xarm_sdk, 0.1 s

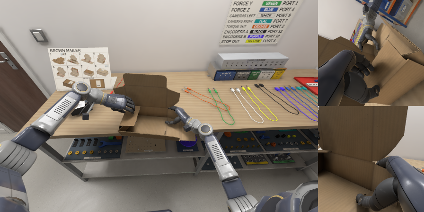R 599 -101 907, 37 69 -62, 84 4 54, 53, tips 25 15 124, 20 84 125, 4 80 125, -12 79 122, -27 80 111. L 594 123 975, 33 -30 -89, 27 94 -22, 34, tips 15 -25 124, 20 -76 126, 4 -72 125, -12 -72 122, -28 -74 109. Base. Head -5 44. Camera 112 -7 1470, 72 -6 -69, -9 -100 0
right.set_servo_cartesian([599.1, -101.3, 906.6, 139.0, -34.4, 119.0])
right.set_gripper_position(466)
right.move_thumb(25.4, 14.5, 123.8)
right.move_index(20.0, 84.2, 125.0)
right.move_middle(4.3, 80.2, 125.3)
right.move_ring(-12.3, 79.0, 122.1)
right.move_little(-27.0, 80.0, 110.6)
left.set_servo_cartesian([594.5, 122.9, 974.7, -166.1, 22.9, 169.6])
left.set_gripper_position(303)
left.move_thumb(14.9, -25.1, 123.5)
left.move_index(20.3, -76.3, 125.6)
left.move_middle(3.9, -72.5, 124.9)
left.move_ring(-12.3, -72.1, 121.8)
left.move_little(-27.8, -73.8, 109.1)
base.move(0.0, 0.0, 0.0)
head.move(-5.1, 44.0)

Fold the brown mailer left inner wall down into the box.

right.set_servo_cartesian([599.9, -101.2, 902.6, 138.7, -33.4, 119.3])
right.set_gripper_position(485)
right.move_thumb(15.2, 9.8, 124.0)
right.move_index(20.7, 82.3, 125.1)
right.move_middle(4.3, 76.0, 125.2)
right.move_ring(-12.3, 73.7, 122.0)
right.move_little(-27.3, 75.2, 109.5)
left.set_servo_cartesian([595.8, 123.7, 968.3, -167.6, 22.7, 169.4])
left.set_gripper_position(163)
left.move_thumb(15.4, -27.1, 123.5)
left.move_index(21.3, -70.3, 124.6)
left.move_middle(3.9, -72.9, 124.9)
left.move_ring(-12.3, -69.1, 121.8)
left.move_little(-27.8, -70.8, 109.1)
